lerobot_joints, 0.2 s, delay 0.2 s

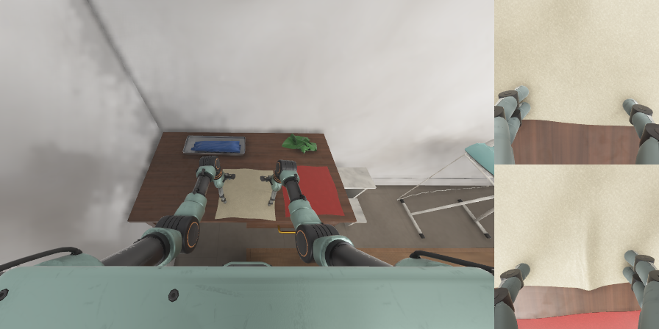R joints 20 -8 59 3 -77 5, 515 -107 822, 1 17 -98, 100 -5 1, 121, tips 0 -69 146, 12 68 147, -12 68 147. L joints 24 -8 54 3 -77 0, 527 127 822, -1 -21 -98, -100 4 0, 120, tips 0 69 146, 12 -68 147, -12 -68 147. Torso joints 877. Base. Head 0 55. Camera 127 25 1630, 57 -1 -82, 0 -100 2
{"right_j1.pos": 19.9, "right_j2.pos": -8.3, "right_j3.pos": 58.9, "right_j4.pos": 3.0, "right_j5.pos": -77.4, "right_j6.pos": 4.9, "right_grip.pos": 96, "right_thumb_x.pos": 0.0, "right_thumb_y.pos": -69.5, "right_thumb_z.pos": 145.6, "right_index_x.pos": 11.5, "right_index_y.pos": 68.3, "right_index_z.pos": 146.8, "right_middle_x.pos": -11.5, "right_middle_y.pos": 68.4, "right_middle_z.pos": 146.8, "left_j1.pos": 23.9, "left_j2.pos": -8.5, "left_j3.pos": 53.5, "left_j4.pos": 3.4, "left_j5.pos": -77.5, "left_j6.pos": 0.4, "left_grip.pos": 95, "left_thumb_x.pos": 0.0, "left_thumb_y.pos": 69.0, "left_thumb_z.pos": 145.6, "left_index_x.pos": 11.5, "left_index_y.pos": -68.5, "left_index_z.pos": 146.6, "left_middle_x.pos": -11.5, "left_middle_y.pos": -68.3, "left_middle_z.pos": 146.6, "t1.pos": 876.9, "forward.pos": 0.0, "left.pos": 0.0, "turn_left.pos": 0.0, "pan.pos": 0.1, "tilt.pos": 54.9}

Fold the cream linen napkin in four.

{"right_j1.pos": 20.5, "right_j2.pos": -8.2, "right_j3.pos": 56.7, "right_j4.pos": 3.1, "right_j5.pos": -75.9, "right_j6.pos": 4.9, "right_grip.pos": 95, "right_thumb_x.pos": 0.0, "right_thumb_y.pos": -69.0, "right_thumb_z.pos": 146.0, "right_index_x.pos": 11.5, "right_index_y.pos": 68.2, "right_index_z.pos": 146.9, "right_middle_x.pos": -11.5, "right_middle_y.pos": 67.7, "right_middle_z.pos": 147.3, "left_j1.pos": 24.3, "left_j2.pos": -8.3, "left_j3.pos": 51.8, "left_j4.pos": 3.6, "left_j5.pos": -75.9, "left_j6.pos": 0.0, "left_grip.pos": 95, "left_thumb_x.pos": 0.0, "left_thumb_y.pos": 68.9, "left_thumb_z.pos": 145.6, "left_index_x.pos": 11.5, "left_index_y.pos": -68.4, "left_index_z.pos": 146.7, "left_middle_x.pos": -11.5, "left_middle_y.pos": -68.2, "left_middle_z.pos": 146.7, "t1.pos": 876.9, "forward.pos": 0.0, "left.pos": 0.0, "turn_left.pos": 0.0, "pan.pos": 0.1, "tilt.pos": 54.9}
